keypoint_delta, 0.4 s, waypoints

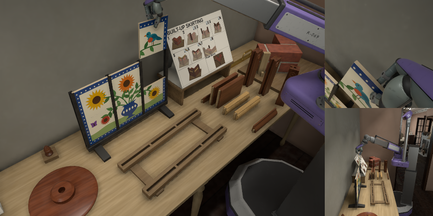R -35 416 959, 1 100 -6, -78 5 62, 3, tips 17 35 122, 23 55 121, 2 52 121, -8 29 71, -16 29 62. Base. Camera 904, 0 68 74, 100 0 0

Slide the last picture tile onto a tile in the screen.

R500509501498500504505500498t502525487i498487495m503489495r500500498l501500502 B500500500
